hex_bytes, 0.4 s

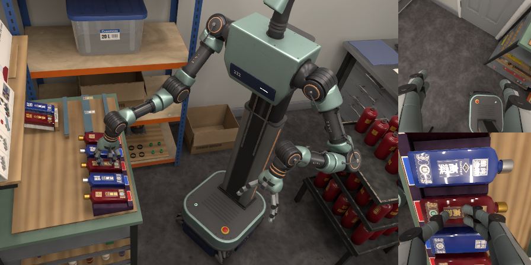R -259 1238 998, -25 97 -7, -93 -26 -28, 24, tips 0 -37 146, 12 4 146, -12 5 146. L 350 1080 725, -30 90 -32, -73 0 68, 126, tips 0 75 145, 12 -74 147, -12 -74 147. Base. Camera 1331, 9 71 70, 99 -13 0

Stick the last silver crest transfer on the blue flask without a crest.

8067FE6F5800800800CEE8007F27F78008008008007F08057FE8057FC800800800000800800800800800800800800800800800800
